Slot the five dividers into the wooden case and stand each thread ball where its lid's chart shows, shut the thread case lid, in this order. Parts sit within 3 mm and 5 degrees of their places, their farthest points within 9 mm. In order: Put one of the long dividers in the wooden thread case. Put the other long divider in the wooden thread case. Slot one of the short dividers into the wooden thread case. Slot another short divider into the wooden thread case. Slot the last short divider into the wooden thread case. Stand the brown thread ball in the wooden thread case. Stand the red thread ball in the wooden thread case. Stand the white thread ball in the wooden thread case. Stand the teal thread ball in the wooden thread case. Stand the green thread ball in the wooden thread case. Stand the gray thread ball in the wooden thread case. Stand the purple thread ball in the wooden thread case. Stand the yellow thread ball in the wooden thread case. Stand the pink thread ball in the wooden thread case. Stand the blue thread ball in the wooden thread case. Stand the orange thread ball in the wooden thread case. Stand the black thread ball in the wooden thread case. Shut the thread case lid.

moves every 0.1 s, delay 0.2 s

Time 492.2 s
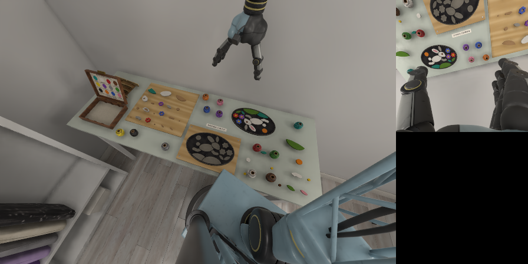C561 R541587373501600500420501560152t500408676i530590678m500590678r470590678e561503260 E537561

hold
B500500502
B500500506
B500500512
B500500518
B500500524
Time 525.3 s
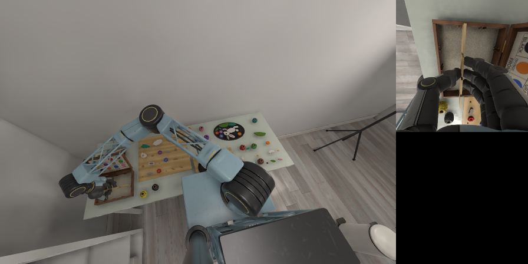C557 R357727287498599511478489597000t500489674i530509677m500510677r470510677e446630350 E488557

R500504500
hold
hold
hold
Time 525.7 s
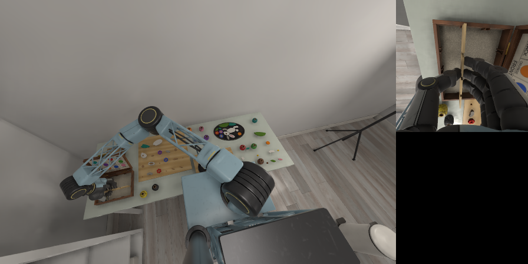C557 R357730286498599511477488597000t500489674i530509677m500510677r470510677e445631349 E488557

hold
R501501500501500501500
R501502500
R501504500
R500505500
R500505500
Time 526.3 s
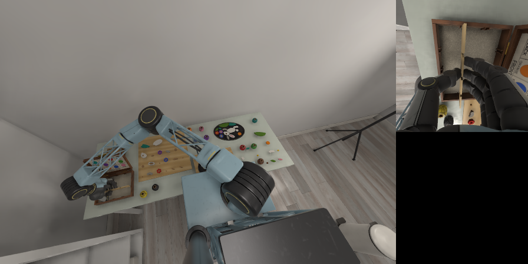C557 R357730286497599512477487596000t500489674i530509677m500510677r470510677e445631349 E488557

R500504500
R500504500
R500504500
Re500504500
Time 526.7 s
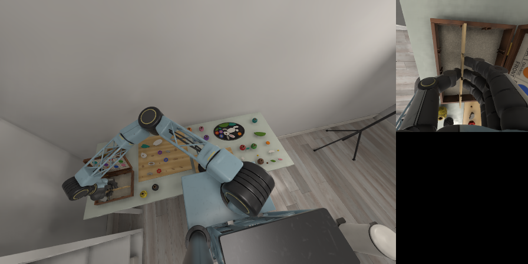C557 R357732286497599512477487597000t500489674i530509677m500510677r470510677e445631349 E488557

hold
hold
hold
R500501500
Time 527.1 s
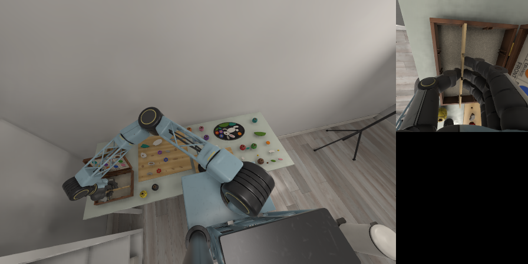C557 R357732286497599512477487597000t500489674i530509677m500509677r470509677e445632349 E488557

R500503500
R500506500
R500507500
R500508500
R501508500
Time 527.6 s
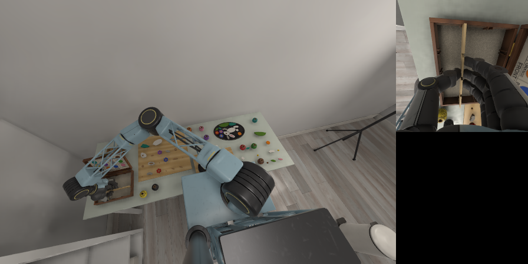C557 R357733286496599512477487597000t500489674i530509677m500509677r470510677e445632348 E488557

R501508500
R500508500
R500508500e499507498
R500508500e499508498
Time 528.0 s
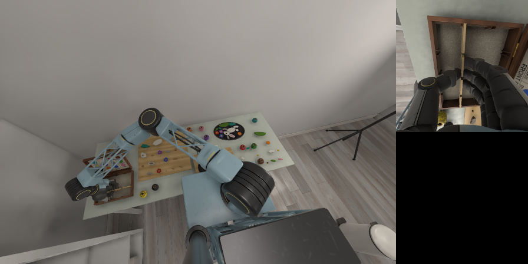C557 R357736286496599512477487597000t500489674i530509677m500509677r470510677e445633348 E488557

R500506500e500506499
R501504500
hold
hold
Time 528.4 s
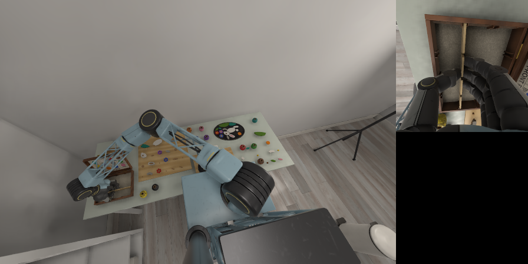C557 R357738286497599512477487597000t500489674i530509677m500509677r470509677e445635348 E488557

R500500500
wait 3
Rt500522489i500487495m500487495r500487495
R500501500t500509496i500495498m500494498r500494498
R501503500t500499500i500500499m500501500r500501500
Ri500501500
hold
Rt500500499i500501500m500501500r500501500
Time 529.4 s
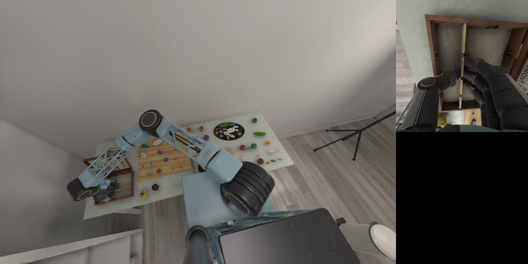C557 R357738286497599512477487597000t500487675i530511677m500511677r470511677e445635348 E488557

Rt500498500i500502500m500502500r500502500
Rt500497500i500503500m500503500r500503500
Rt500496500
R500500500
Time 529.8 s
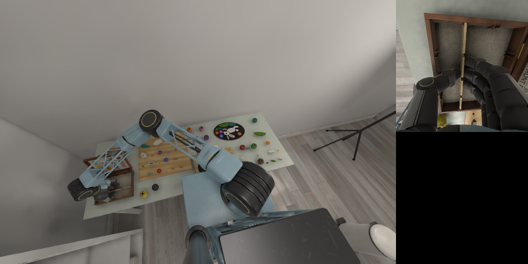C557 R357739286497599512477487597003t500486674i530512677m500512677r470512677e445636348 E488557

hold
Rt500497501
R500499500
hold
R500498500
R501494500t500500501
R500486500i500501500m500501500r500501500
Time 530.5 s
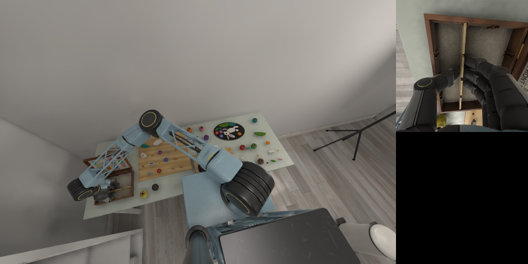C557 R357739286497599512477487597008t500483675i530514677m500514677r470514677e445635348 E488557

R499476502i500502500m500502500e501487503
R497467506t500499500r500502500e504484506
R494458512
R491451517i500501501e504475507
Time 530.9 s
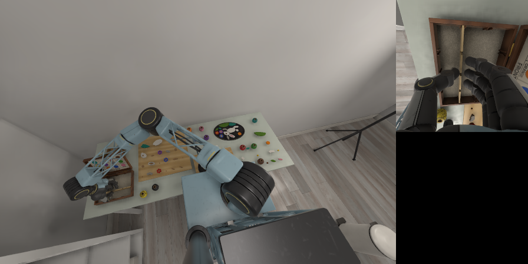C557 R357730287497599512477487596010t500482675i530516677m500516677r470515677e446631349 E488557

R489451520r500501501e505475506
R487451523499500499500m500501501e506476506
R486451526499501499500e506475505
R486453528499502499500t500499501e505479504
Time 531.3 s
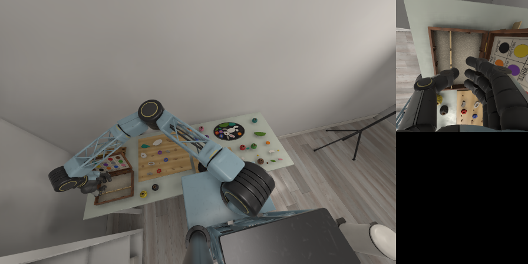C557 R353712294497599512477487597012t500481675i530517678m500516678r470517678e447622351 E488557

R485456532499502500500e505481504
R485460535499502500500e504483503
R484464539499502500500e505485503
R484470543499502500500e503489502
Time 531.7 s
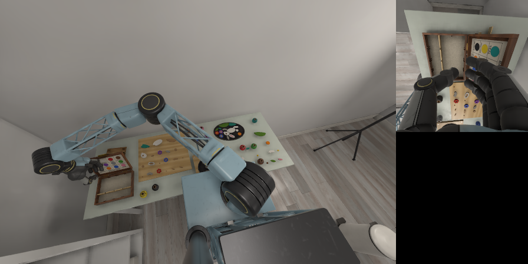C557 R346692308498599510480490597014t500480676i530517678m500517678r470517678e450612354 E488557

R483479548499503500500e503493502
R484488551e500499501
R485500553500502500500e500506501
R486511552499502500500e498512500
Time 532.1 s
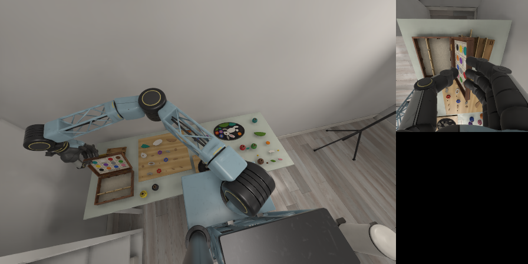C557 R340683324498600508483492598014t500480676i530517678m500517678r470517678e451609354 E488557

R488523549499503500500e499518500
R491532544500503500500e498521499
R495542535500502500500e499526500
R498548526500502501500e500527502
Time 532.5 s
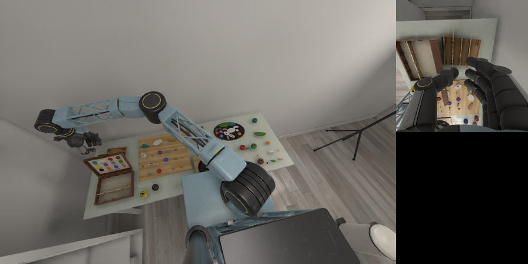C557 R335690347500600506486494599014t500480676i530517678m500517678r470517678e450616354 E488557

R501553516e502528502
R503554509500501501500e502528502
R504549503e503527502
R505542500e503522502
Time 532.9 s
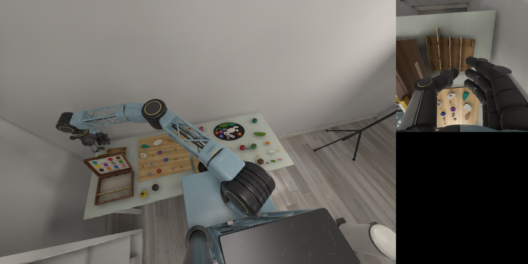C557 R335711355500600505488495599014t500480676i530517678m500517678r470517678e450627354 E488557

R504531499e500515500
R502520499e499511499
R501510499
R501504499500501500500
